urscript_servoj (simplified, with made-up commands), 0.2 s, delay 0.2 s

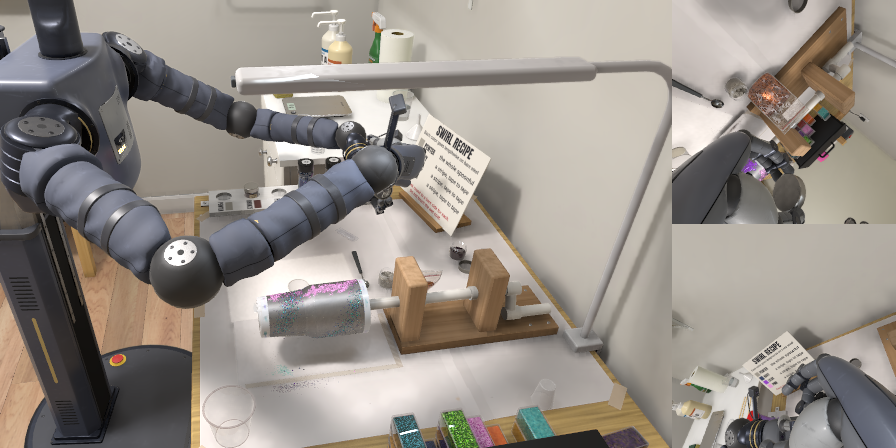R joints 75 43 -65 82 120 -44 53, 634 -72 351, -22 95 -20, 94 16 -31, 35, tips 16 12 125, 15 81 126, 6 43 74, -10 40 66, -21 39 60. L joints 51 23 -49 71 -65 52 -78, 637 -29 226, 7 -92 39, -20 37 91, 34, tips 15 -20 124, 24 -69 125, 6 -69 125, -10 -42 56, -22 -41 51. Torso joints 662. Base. Camera 458 -1023 811, 7 83 -56, 100 -6 3
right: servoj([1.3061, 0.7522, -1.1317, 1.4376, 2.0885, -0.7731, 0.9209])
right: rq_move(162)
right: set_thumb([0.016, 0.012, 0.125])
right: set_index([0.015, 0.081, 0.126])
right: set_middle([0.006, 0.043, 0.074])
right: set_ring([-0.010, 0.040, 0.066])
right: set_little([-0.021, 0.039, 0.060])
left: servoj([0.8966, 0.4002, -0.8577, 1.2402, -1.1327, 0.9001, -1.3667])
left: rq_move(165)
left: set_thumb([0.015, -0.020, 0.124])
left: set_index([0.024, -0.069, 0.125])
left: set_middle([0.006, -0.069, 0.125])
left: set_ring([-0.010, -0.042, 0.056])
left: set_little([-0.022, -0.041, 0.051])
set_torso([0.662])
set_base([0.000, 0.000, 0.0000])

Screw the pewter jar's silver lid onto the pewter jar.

right: servoj([1.3300, 0.7504, -1.1374, 1.4380, 2.0747, -0.7879, 0.9490])
right: set_thumb([0.015, 0.012, 0.125])
right: set_ring([-0.010, 0.040, 0.065])
right: set_little([-0.022, 0.039, 0.060])
left: servoj([0.8497, 0.3207, -0.8170, 1.1141, -1.2085, 0.8585, -1.8376])
left: rq_move(205)
left: set_thumb([0.016, -0.036, 0.121])
left: set_index([0.023, -0.061, 0.123])
left: set_middle([0.006, -0.062, 0.122])
left: set_ring([-0.011, -0.042, 0.057])
left: set_little([-0.021, -0.040, 0.052])
set_base([0.000, 0.000, -0.0002])
